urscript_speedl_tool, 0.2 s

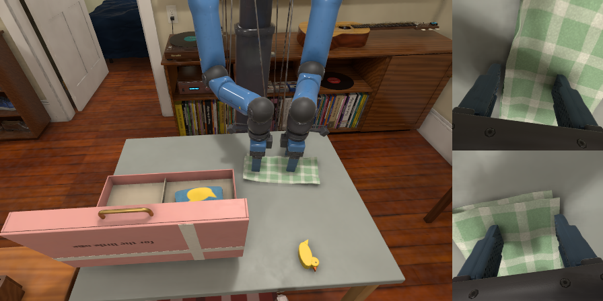R 92 645 648, 0 100 7, 10 -7 99, 64. L 212 645 645, 0 100 8, -10 8 -99, 64. Base. Camera 662, -1 68 74, 100 2 0

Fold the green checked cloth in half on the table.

speedl(in_tool([0.000, 0.003, -0.002, 0.00, 0.00, 0.00]), a=5) # right
rq_move(81) # right
speedl(in_tool([0.001, 0.000, -0.003, 0.00, 0.00, 0.00]), a=5) # left
rq_move(81) # left
set_base([0.000, 0.000, 0.00])
